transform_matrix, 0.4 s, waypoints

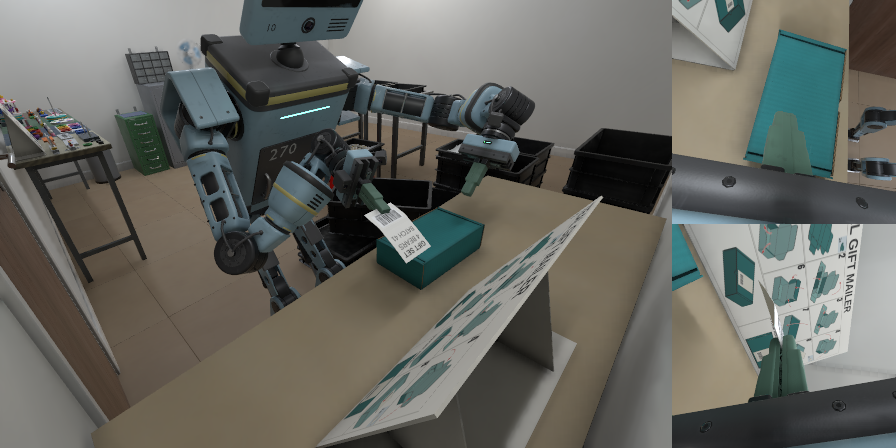R 544 -142 187, 91 -26 -32, 34 4 94, 0. L 597 99 158, -3 -67 -74, -100 5 0, 0. Base. Camera 886 -575 478, -64 59 -50, 70 71 -5
right matrix: 0.236 0.338 0.911 0.544 0.964 0.039 -0.264 -0.142 -0.125 0.940 -0.317 0.187; gripper: 0.000
left matrix: -0.036 -0.999 -0.032 0.597 -0.738 0.048 -0.673 0.099 0.674 -0.001 -0.739 0.158; gripper: 0.000
base: 0.000 0.000 0.000

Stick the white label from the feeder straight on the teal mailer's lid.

right matrix: 0.307 0.096 0.947 0.516 0.951 0.012 -0.309 -0.028 -0.041 0.995 -0.087 0.149
left matrix: -0.036 -0.999 -0.031 0.597 -0.737 0.048 -0.674 0.099 0.675 -0.001 -0.738 0.158
